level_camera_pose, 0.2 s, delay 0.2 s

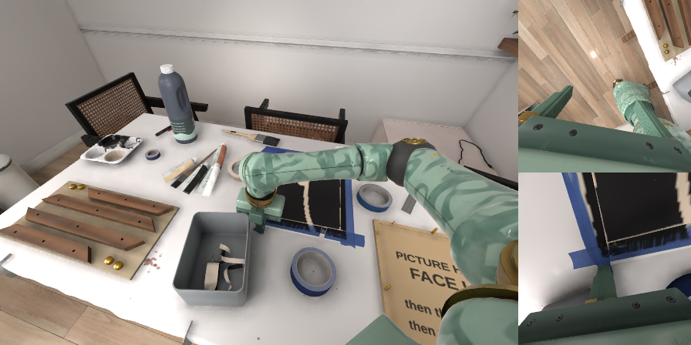R 2 507 317, -1 100 0, 97 1 -25, 0. L -510 179 -49, 0 100 0, 88 0 48, 110. Base. Head -29 44. Camera 1270, 0 69 72, 100 0 0
R501627329499600500597501475000 L372545238500600500588500548110 B500500500 E500500

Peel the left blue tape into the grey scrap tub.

R500627329499600500597501475000
